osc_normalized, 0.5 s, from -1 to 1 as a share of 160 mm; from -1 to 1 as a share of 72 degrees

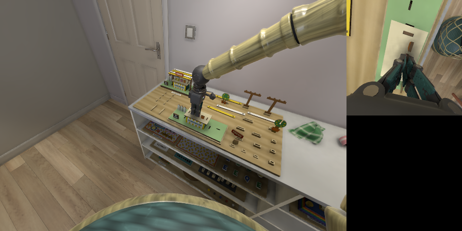R 703 -32 116, 0 0 -100, -92 40 0, 5. Base. Head 9 44. Camera 131 12 631, 71 11 -69, 15 -99 0

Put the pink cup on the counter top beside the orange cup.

[-0.001, 0.004, -0.020, -0.003, 0.001, -0.001, 0.72, 0.000, 0.000, 0.000, 0.000, 0.000]
